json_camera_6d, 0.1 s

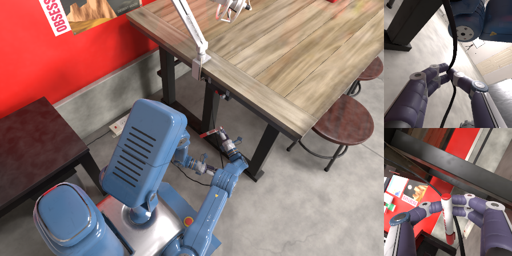R 147 -3 1402, -44 -84 32, 27 21 94, 11, tips 0 -16 129, 12 12 129, -12 13 130. L 156 259 1376, 93 37 -1, -5 11 -99, 0, tips 0 8 146, 12 -7 148, -12 -3 145. Camera 1491, 3 -58 -81
{"right": {"position": [0.147, -0.003, 1.402], "rotation": [0.853, -0.503, -0.139, 0.275, 0.207, 0.939], "gripper": 0.011, "thumb": [0.000, -0.016, 0.129], "index": [0.012, 0.012, 0.129], "middle": [-0.012, 0.013, 0.130]}, "left": {"position": [0.156, 0.259, 1.376], "rotation": [0.370, -0.921, -0.122, -0.052, 0.111, -0.992], "gripper": 0.000, "thumb": [0.000, 0.008, 0.146], "index": [0.012, -0.007, 0.148], "middle": [-0.012, -0.003, 0.145]}}

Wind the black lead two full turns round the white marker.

{"right": {"position": [0.147, -0.004, 1.403], "rotation": [0.852, -0.503, -0.148, 0.283, 0.203, 0.937], "gripper": 0.000, "thumb": [0.000, 0.004, 0.115], "index": [0.012, -0.004, 0.120], "middle": [-0.012, -0.004, 0.120]}, "left": {"position": [0.155, 0.257, 1.371], "rotation": [0.377, -0.918, -0.120, -0.056, 0.107, -0.993], "gripper": 0.000, "thumb": [0.000, -0.032, 0.115], "index": [0.012, 0.027, 0.125], "middle": [-0.012, 0.025, 0.126]}}
